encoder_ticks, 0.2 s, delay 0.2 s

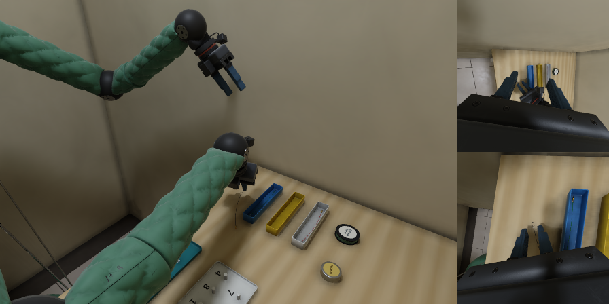R joints 43 35 -58 94 -124 64 -6, 829 -99 46, 29 39 -87, 80 -60 0, 20. L joints 50 24 -44 106 40 -88 76, 852 23 315, 52 -28 -81, 26 -85 46, 60. Torso joints 806. Camera 565 -740 566, 29 82 -50, 94 -33 0
2537,2446,1389,3121,639,2774,1975,20,2613,2318,1546,3258,2498,1044,2914,60,806

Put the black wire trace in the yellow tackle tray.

2532,2426,1380,3086,628,2752,1964,20,2612,2319,1546,3259,2498,1044,2914,60,806
